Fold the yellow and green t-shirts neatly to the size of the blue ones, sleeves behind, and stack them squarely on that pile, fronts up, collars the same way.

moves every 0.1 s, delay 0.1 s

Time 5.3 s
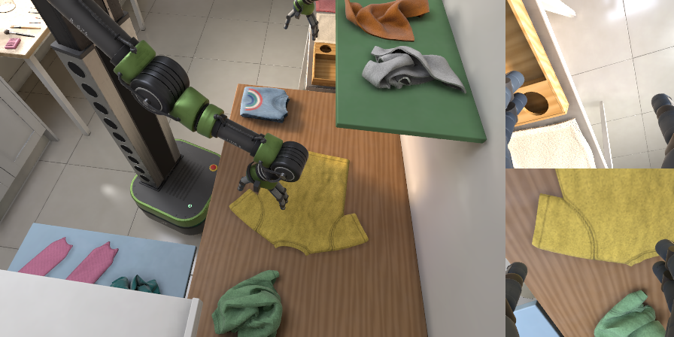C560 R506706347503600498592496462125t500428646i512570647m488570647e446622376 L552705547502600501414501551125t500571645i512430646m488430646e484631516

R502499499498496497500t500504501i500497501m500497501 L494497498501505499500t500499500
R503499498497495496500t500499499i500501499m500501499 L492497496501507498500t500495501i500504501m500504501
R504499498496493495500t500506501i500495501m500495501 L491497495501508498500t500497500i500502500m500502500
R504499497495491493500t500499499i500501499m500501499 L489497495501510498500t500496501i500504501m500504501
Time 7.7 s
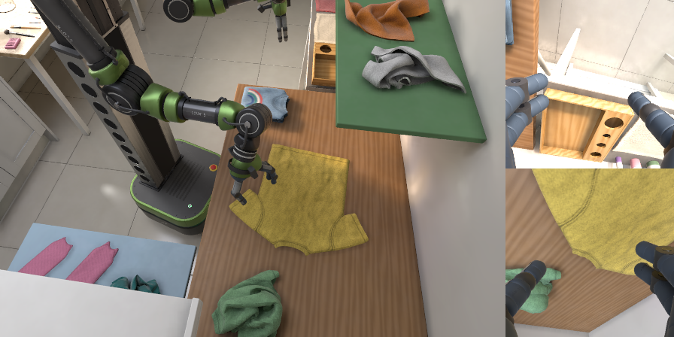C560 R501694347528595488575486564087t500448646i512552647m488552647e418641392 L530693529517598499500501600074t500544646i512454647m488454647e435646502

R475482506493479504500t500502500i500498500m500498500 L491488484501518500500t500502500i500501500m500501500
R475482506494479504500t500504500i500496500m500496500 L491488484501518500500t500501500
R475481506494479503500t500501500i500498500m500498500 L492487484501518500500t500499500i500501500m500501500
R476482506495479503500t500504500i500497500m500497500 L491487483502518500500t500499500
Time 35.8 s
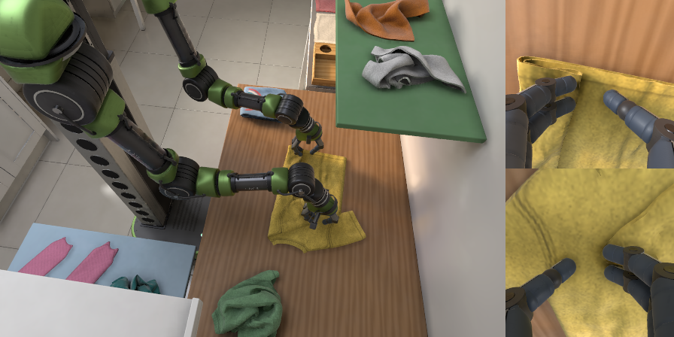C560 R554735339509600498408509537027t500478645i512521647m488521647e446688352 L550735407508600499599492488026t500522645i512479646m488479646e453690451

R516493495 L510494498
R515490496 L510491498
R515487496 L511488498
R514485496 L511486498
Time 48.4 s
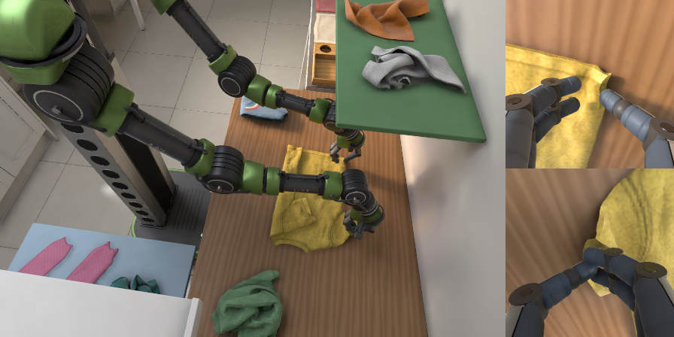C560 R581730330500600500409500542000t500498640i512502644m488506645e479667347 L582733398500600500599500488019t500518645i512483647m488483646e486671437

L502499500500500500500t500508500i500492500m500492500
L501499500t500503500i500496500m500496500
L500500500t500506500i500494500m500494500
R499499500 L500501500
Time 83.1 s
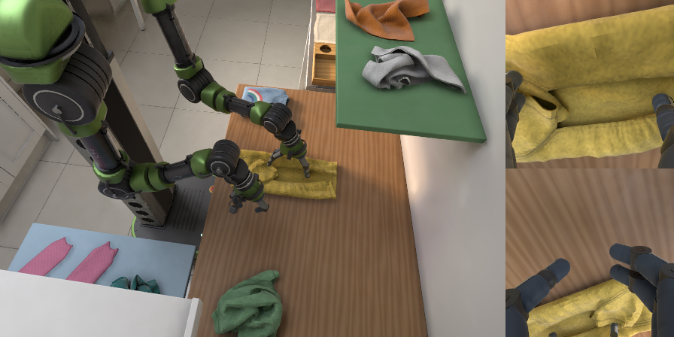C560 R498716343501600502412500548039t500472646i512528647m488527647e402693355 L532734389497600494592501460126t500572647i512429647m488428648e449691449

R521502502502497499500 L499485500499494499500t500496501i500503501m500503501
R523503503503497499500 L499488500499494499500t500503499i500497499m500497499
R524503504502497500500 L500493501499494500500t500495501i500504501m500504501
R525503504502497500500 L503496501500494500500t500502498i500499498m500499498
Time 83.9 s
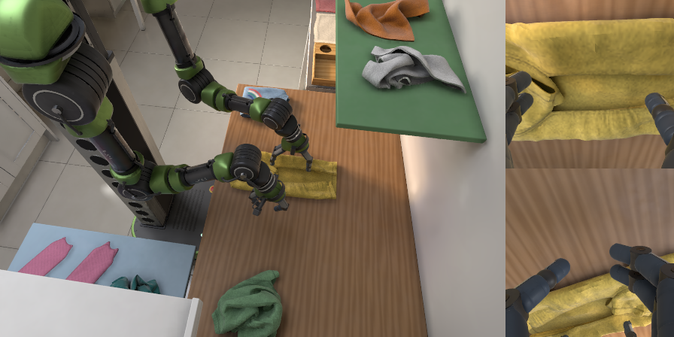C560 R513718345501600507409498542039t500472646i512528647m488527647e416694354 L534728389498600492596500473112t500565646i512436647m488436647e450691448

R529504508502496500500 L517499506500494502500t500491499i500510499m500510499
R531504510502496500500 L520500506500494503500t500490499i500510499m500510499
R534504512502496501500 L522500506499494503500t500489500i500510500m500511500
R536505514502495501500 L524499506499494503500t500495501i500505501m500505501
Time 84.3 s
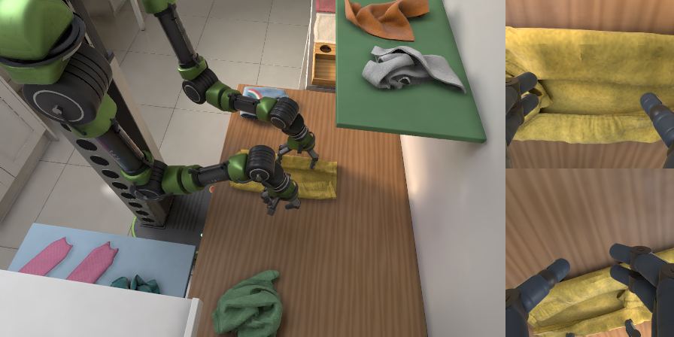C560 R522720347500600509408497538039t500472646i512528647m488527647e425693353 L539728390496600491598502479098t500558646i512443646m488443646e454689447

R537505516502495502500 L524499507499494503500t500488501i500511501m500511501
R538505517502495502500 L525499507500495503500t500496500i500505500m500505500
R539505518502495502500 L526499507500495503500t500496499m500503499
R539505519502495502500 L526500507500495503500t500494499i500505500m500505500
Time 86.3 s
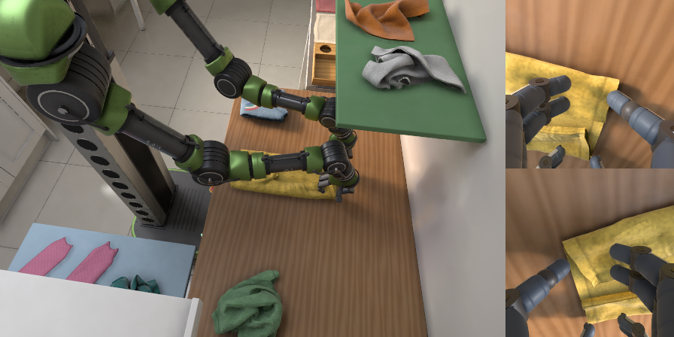C560 R568733365491599514404488524039t500472646i512528647m488527647e469676357 L572733395488599489599512494035t500526644i512474646m488474646e483674439

R503504500 L503505500
R501503500 L502503500
R500501500 L501502500m500499500
hold
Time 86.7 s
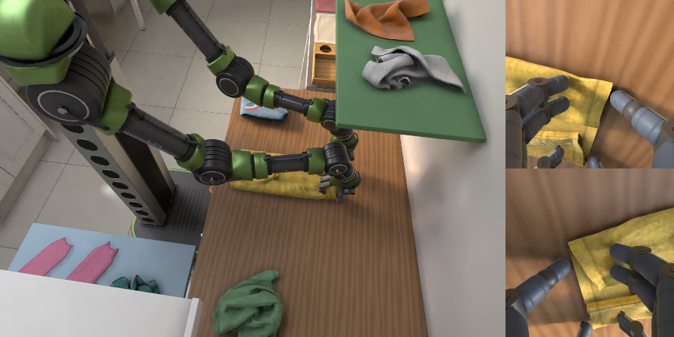C560 R570735365491599514404488524039t500472646i512528647m488527647e471675357 L574736394488599489599512494040t500529645i512472646m488473646e484672438

hold
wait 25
R499501501 L499500500
R499503501 L498502500
R499505501 L498504500
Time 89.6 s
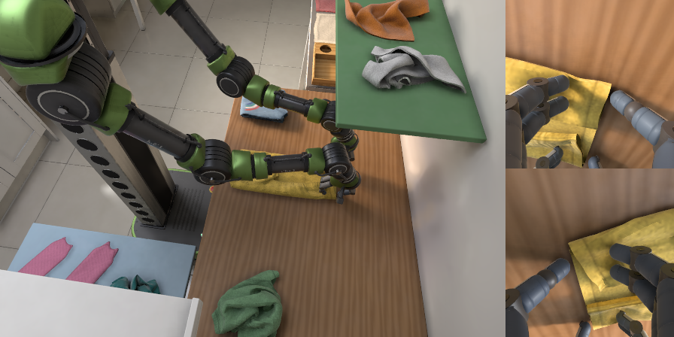C560 R570736365491599514404488524039t500472646i512528647m488527647e471675357 L574736394488599489599512494040t500529645i512472646m488472646e485672438

R499506501 L498505500
R499505501 L498505500
R499505501 L498505500t500500501
R498504500t500499500 L498504500
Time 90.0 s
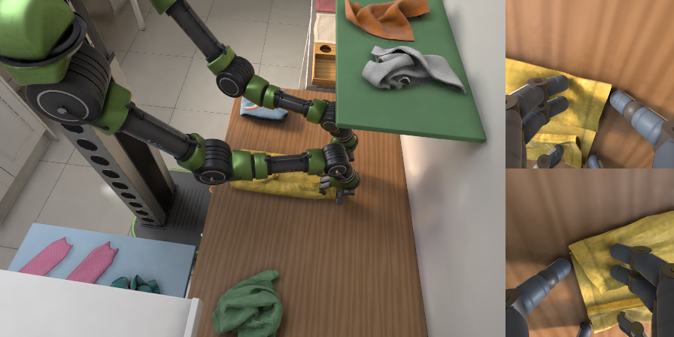C560 R570737365492599514404489524038t500472645i512528647m488527647e471674357 L574737394488599489599511494040t500529645i512472646m488472646e485672438

R498503500
Rt500498500 L498503500t500501501
hold
Rt500497501 Lt500502501
R498503501t500500501i500497500m500498500 Lt500499501i500502500m500502500
R497503501t500502500i500497499m500497499 L497503501t500497500i500503500
R496503501t500508498i500493498m500493498 L495503501t500490498i500507499m500507499
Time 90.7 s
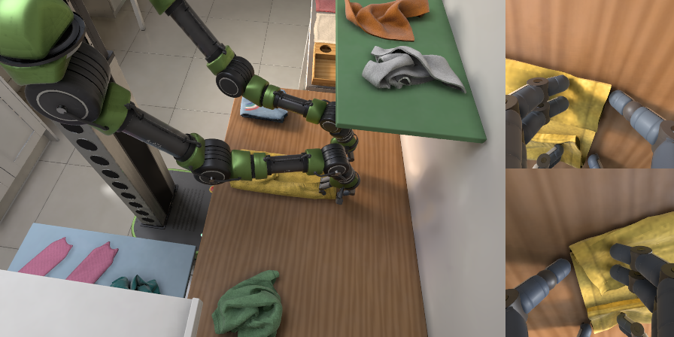C560 R570737365492599514403489524038t500472645i512528647m488527647e471675357 L574737394489599489599511494039t500528645i512472646m488472646e485672438

R494503501t500515496i500488497m500488497 L494502501t500483495i500513497m500512497
R493502502t500521492i500483495m500483495 L493502501t500476490i500519494m500519494
R494500502t500519492i500483495m500483495 L494500500t500480492i500517495m500517495
R494500502t500514495i500486496m500487496 L495499500t500487495i500513496m500513496
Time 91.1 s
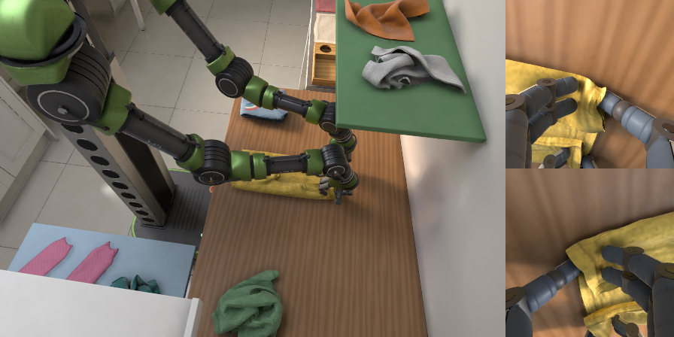C560 R569738366492599514404488524013t500486641i512517644m488516644e470675357 L573738394488599489599511494011t500512641i512484644m488484644e484673438

R494500501t500505500i500493499m500494499 L495500500t500495500i500507499m500507499
R494501501t500498503i500499501m500499501 L494502500t500500502i500503501m500502501
R495501501t500497503i500500501m500500501 L493503500t500501502i500501501m500501501
R494502502t500499502i500499501m500498501 L493502500t500499501i500503500m500503500
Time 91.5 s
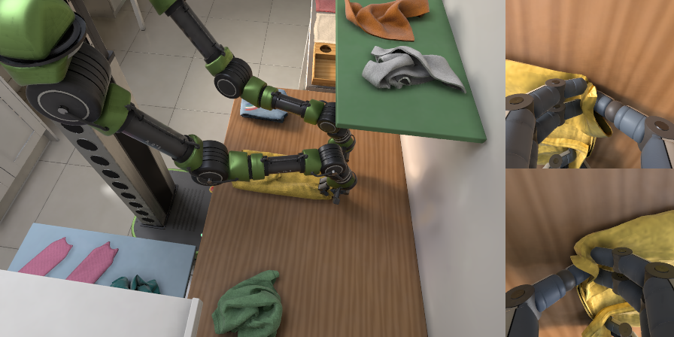C560 R567738366492599514404488524000t500494640i512509643m488509643e468676357 L572738394488599489599511494001t500507640i512489644m488489644e482674438

R494502502t500504500i500496500m500496500 L493502500t500494499i500505499m500506499
R494502502t500507497i500494499m500493498 L494502501t500491497i500507498m500508498
R494502502t500510496i500492498m500491497 L494503501t500488495i500509497m500510496
R494502502t500513494i500490497m500489496 L494503501t500486493i500511496m500512495
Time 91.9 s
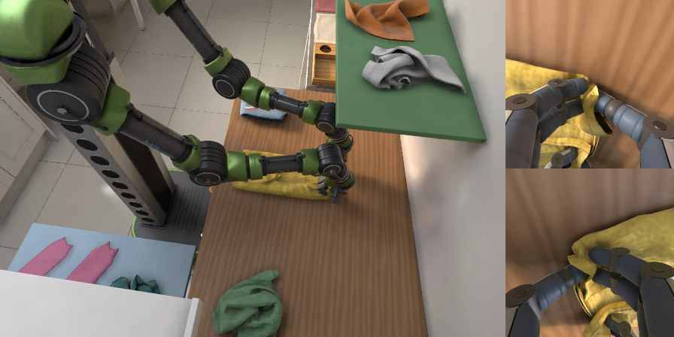C560 R566738366492599514404489524000t500492641i512507643m488507644e467677357 L570738394488599488599511494000t500508642i512491644m488490645e481675439

Rt500515493i500489496m500488495 Lt500484492i500513495m500513494
R496503501i500489495m500488494
Rt500516492i500489495m500487494
Lm500513494
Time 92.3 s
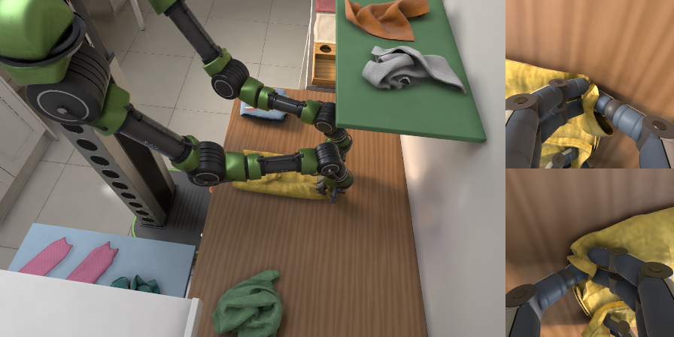C560 R565738367492599514404489524000t500493642i512506643m488506644e466678358 L569738394488599488599511494000t500507642i512491644m488491644e480675439

hold
hold
R497502500
hold
hold
L497502500
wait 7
R498501501 L498501500
R498499501 L497499501500499500500
R497495500500500499500 L497495501500499499500
R496491500500501498500i500488495 L496491501500499498500i500513494
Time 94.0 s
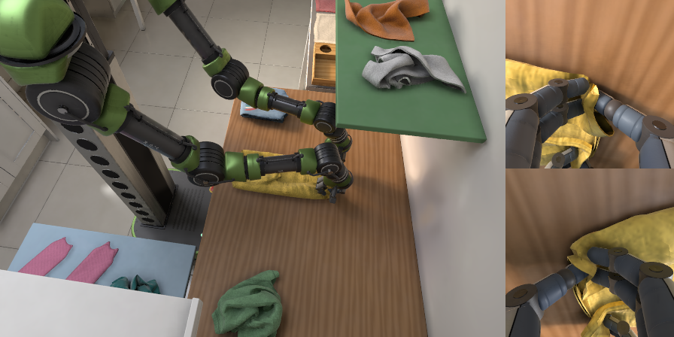C560 R565738367492599514404488524000t500493642i512506643m488506644e466678357 L569738394488599488599511494000t500507642i512491644m488491644e480676439

R495487500499501497500 L495487501500499497500t500486493i500512495m500511495
R495485501499501496500t500510495i500492497m500491496 L495485501500499497500t500492497i500507498m500507498
R494484501499500496500t500505499i500496499m500496499 L494484501500499496500t500497499i500504499m500503499
R494484501499500496500t500503499i500497499 L494485501500499496500
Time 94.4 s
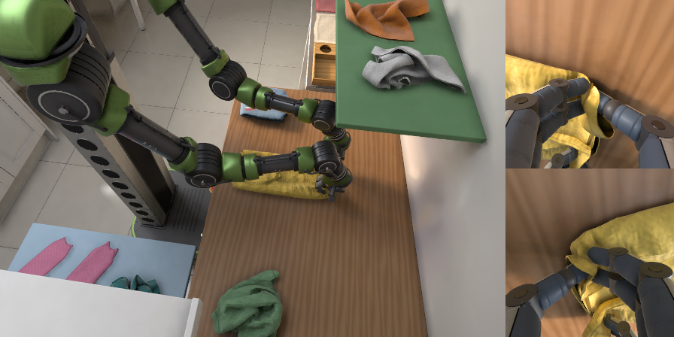C560 R564735367494599514403491525000t500493642i512506644m488506644e463680358 L568735394491599488599509495000t500506642i512491645m488491644e477678440

R493485500499500496500t500504499i500497499 L493485501500499496500t500496499m500504499
R492486500499500497500i500496499 L493485502500500496500
R491486500499500497500t500505498 L491486502500500496500t500495498
R490486500499500496500m500495498 L491486502500500496500i500505498m500505498
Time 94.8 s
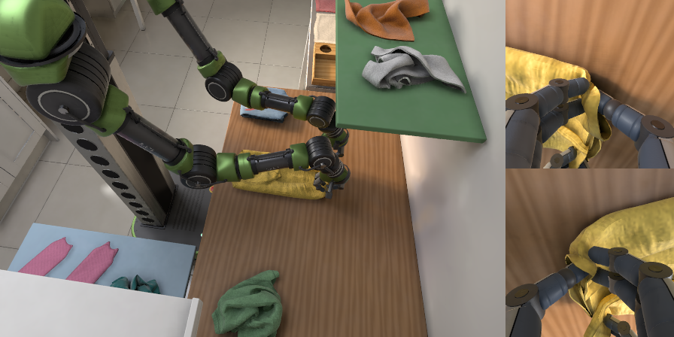C560 R562730367499599513403496525000t500493643i512507645m488507645e460682358 L566730395495599488600505496000t500507643i512491645m488491645e474680441

R490487501500500496500 L490487502500500496500
R490487501500500496500 L491487502499500496500
R492490500500500497500 L492490502
R494493500 L494493502
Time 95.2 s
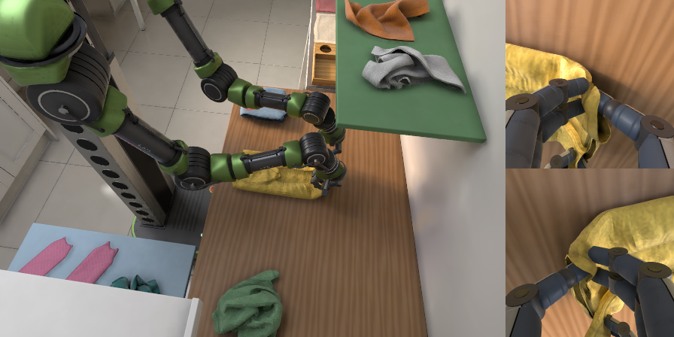C560 R559726367503599512403500525000t500493643i512507645m488507645e455684358 L564726395500599488600500496000t500507643i512491645m488491645e470682442

L496496501500500499500
hold
hold
hold
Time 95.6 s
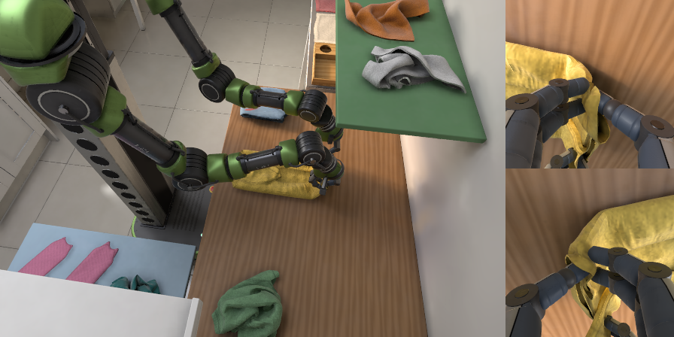C560 R558724367504599512403501525000t500493643i512507645m488507645e454685357 L562724396501599488600498496000t500507643i512491645m488491645e468683443

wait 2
R498498500500500499500 L498498501
R497496501 L497497501
R495494501499500498500 L495494501500500499500
R493491501 L493491501499500498500
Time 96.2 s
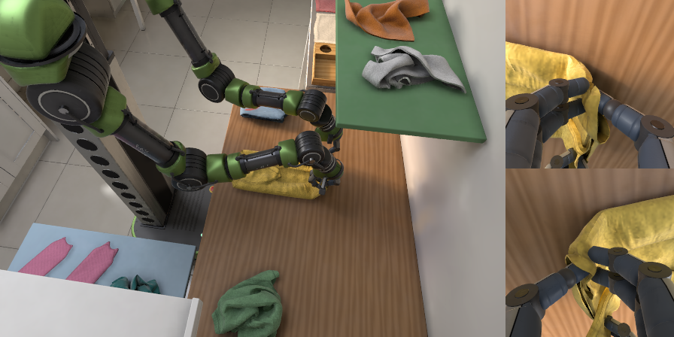C560 R558724367505599512403502525000t500493643i512507645m488507645e453685357 L562724396501599488600498496000t500507643i512491645m488491645e468683443

R490488501499500498500 L490488501499500497500
R488485502500500497500 L488485502499500497500
R484483502500500496500 L485482502500500496500
R482481503499500496500 L482481503500500496500
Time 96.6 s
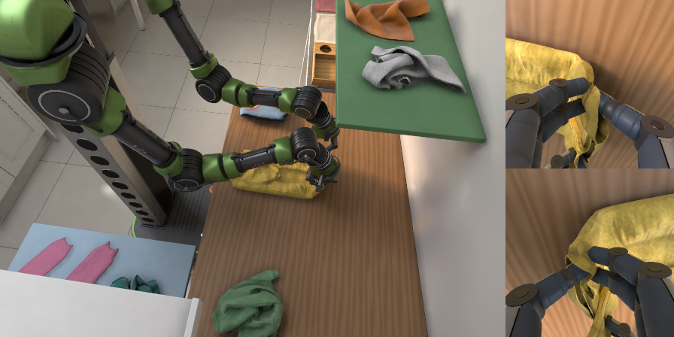C560 R555720367508599511403505525000t500493643i512507645m488507645e451686358 L559720396504599487600495496000t500507643i512491645m488491645e465685444

R479480503499500496500 L479480503499500496500
R477481503499500496500 L476481503499500496500
R475483503499500495500 L475483503499500495500
R474485503499500495500 L474485503500500495500
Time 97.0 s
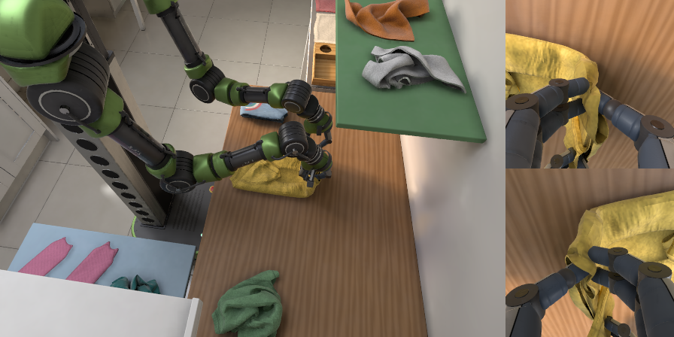C560 R549714368513599510404510525000t500493643i512507645m488507645e444689358 L553714397509599486599491496000t500507643i512491645m488491645e460687446

R472488503499500496500 L473487504500500496500
R471489504499500496500 L471489504499500496500
R470490504500500496500 L470491504499500496500
R469491504500500496500 L469492505499500496500
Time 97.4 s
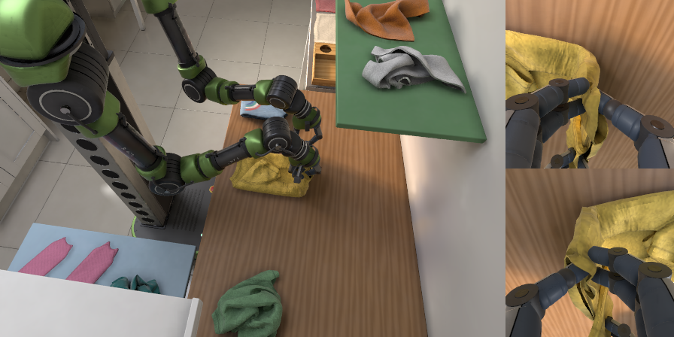C560 R540710369518598509404515525000t500493643i512507645m488507645e436691357 L544710398514598485599485496000t500507643i512491645m488491645e452690449

R468493504500500496500 L468492504500500496500
R468494505499500496500 L468494504500500496500
R468496505499500496500 L468496504500500496500
R468497504499500496500 L468498505499500497500
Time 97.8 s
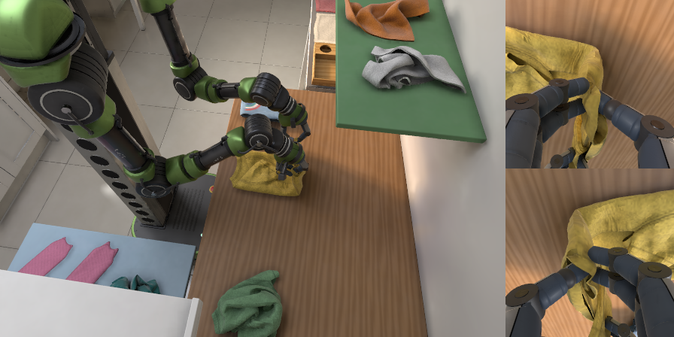C560 R531708370522597509405520525000t500493643i512507645m488507645e425693356 L535708399519597485598481496000t500507643i512491645m488491645e444692453

R469500504 L469500505499500497500
R469503505500500497500 L469503505499500496500
R470506505500500496500 L470507505500501496500
R469509504499500496500 L470510504500501496500
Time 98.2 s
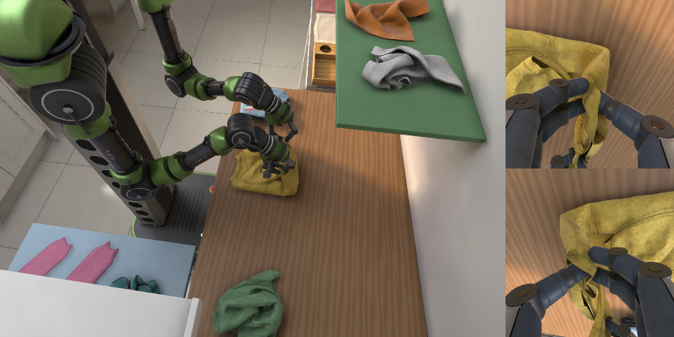C560 R521708372526596508406523524000t500493643i512507645m488507645e415694354 L525708401523596484597477497000t500507643i512491645m488491645e435694459

R470512504499500496500 L470512504499500496500
R470514504499500496500 L470513504499500496500
R471515505500500496500 L471514505499500497500
R472515504 L472515504499500497500
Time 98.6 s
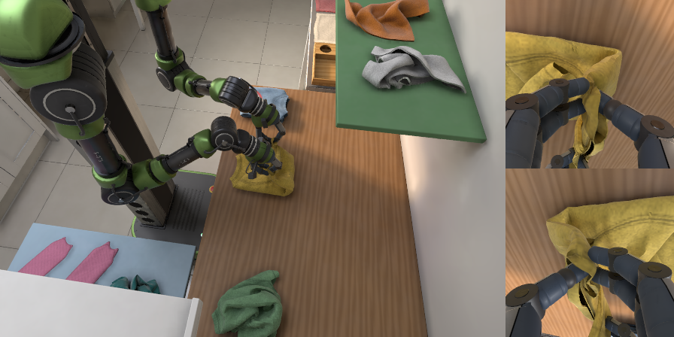C560 R512712373530595507407528524000t500493643i512507645m488507645e402693351 L516712402527595483596472496000t500507643i512491645m488491645e426694467

R473515504500500497500 L473515504499500497500
R474516504499500497500 L475516504500500497500
R475518504499500497500 L475518504500500497500
R476519504499500497500 L476519504500500497500
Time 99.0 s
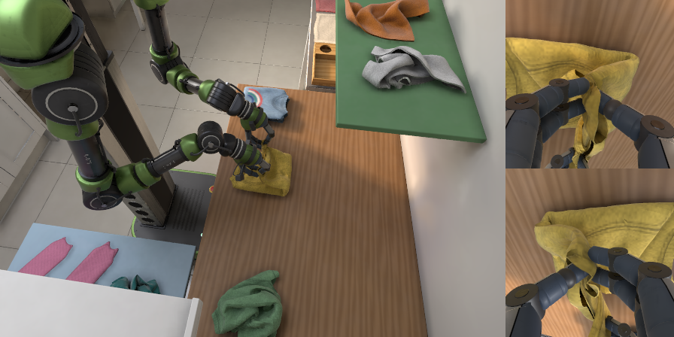C560 R503717374534594507408531524000t500493643i512507645m488507645e391691346 L508717403530594483595469497000t500507643i512491645m488491645e419693475

R477520503500500497500 L477520504500500497500
R479520503500499497500 L479519503499500497500
R481519502500499497500 L482518503
R484517502 L484517502499500498500
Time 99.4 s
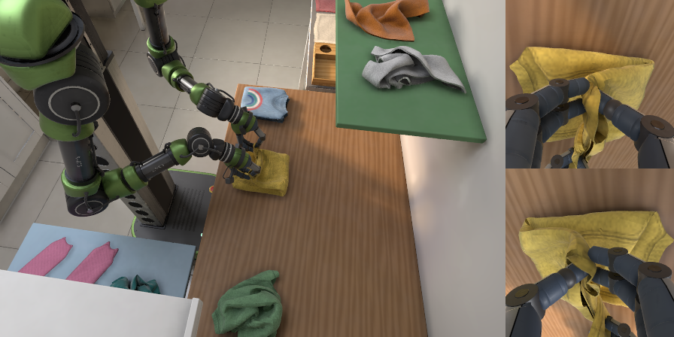C560 R496724375537593507409534524000t500493643i512507645m488507645e383688340 L501724404533593483594466497000t500507643i512491645m488491645e415691482

R487514502500500498500 L487515502500500498500
R490511502 L490512502
R493508502 L493508501
R495506501 L495505501
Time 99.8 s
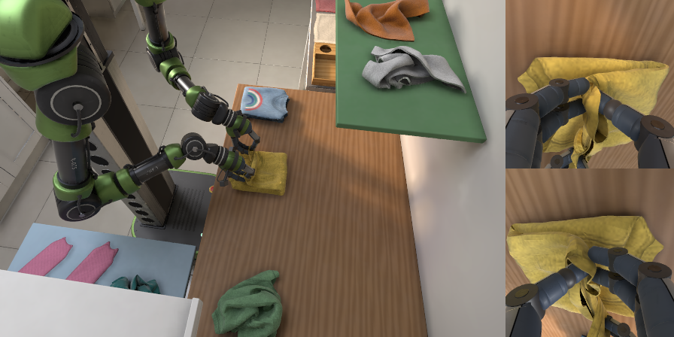C560 R493728376539592507410536524000t500493643i512507645m488507645e380686336 L497728405535592483593464497000t500507643i512491645m488491645e414690487

hold
hold
L499501500
hold
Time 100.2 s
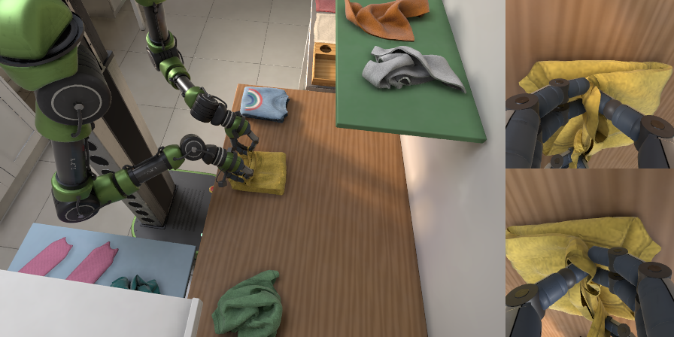C560 R492729376539592507410536524000t500493643i512507645m488507645e379685335 L496729405535592483593464497000t500507643i512491645m488491645e414689488

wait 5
R500500500 L500500500
hold
hold
hold
R499500500
R498501500 L499500500
R496502500 L499502500
R494503500 L498503500500500499500
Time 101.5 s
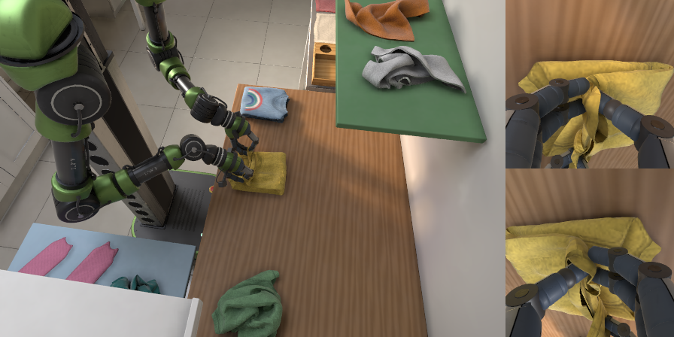C560 R492729376539592507410536524000t500493643i512507645m488507645e379685335 L496730405535592483593464497000t500507643i512491645m488491645e414689488

R493504500 L497504501
R492504500 L497504501
R493504500 L497503501
R493503500t500504499m500496499 L497502500t500496499i500504499m500504499
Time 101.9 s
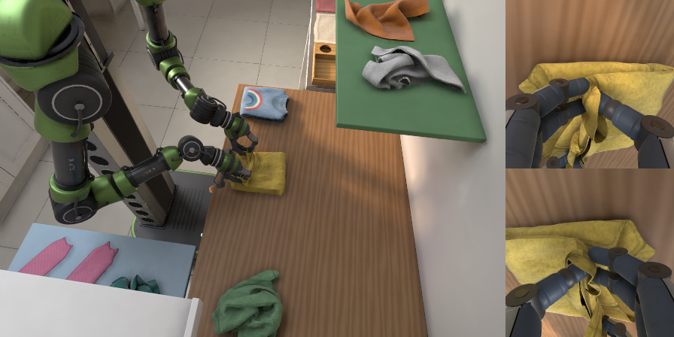C560 R490731376539592507410536524000t500493643i512507645m488507645e378684333 L495731405536592483593463497000t500507643i512491645m488491645e414689489

R494502500t500502500i500498500m500498500 L497501500t500497499i500503499m500503499
R495501501500500501500t500501500i500499500 L497501500500500501500t500497499m500502499
R496500501500500503500t500499501i500501500m500500499 L497500501500500503500t500499500i500501500m500501500
R497499502500500504500t500495501i500504500m500504500 L497499500501500504500t500505501i500496501m500496501
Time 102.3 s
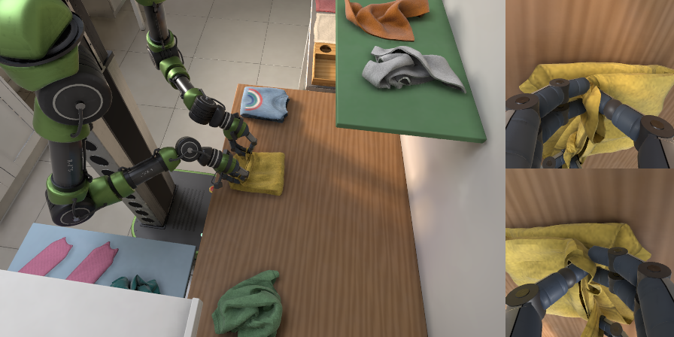C560 R488732376539592507410536524000t500493643i512507646m488507646e377684331 L494731405535592483593464497000t500507643i512491645m488491645e414689489

R498499501501500506500t500491502i500508501m500509501 L498499500501500506500t500509502i500493501m500493501
R499499501501500507500t500493501i500506501m500507501 L498499500501500507500t500509502i500493501
R499498501501500508500t500491501i500509501m500509501 L499499500501500508500t500509501i500492501m500492500
R499498501501500509500t500496500i500505500m500505500 L498498500501500509500t500505500i500495500m500495500
